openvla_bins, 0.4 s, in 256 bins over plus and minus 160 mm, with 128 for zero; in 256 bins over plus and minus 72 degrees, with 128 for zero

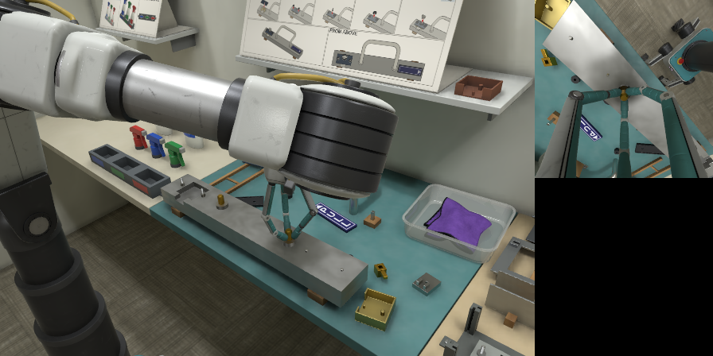R 47 120 914, 7 85 52, -90 -17 41, 10, tips 0 -11 198, 10 4 199, -9 7 198. Base. Camera 672, -8 -85 -52

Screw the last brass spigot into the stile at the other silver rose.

128 128 128 134 197 170 0 128 128 128 127 128 128 128 128 128 128 128 128
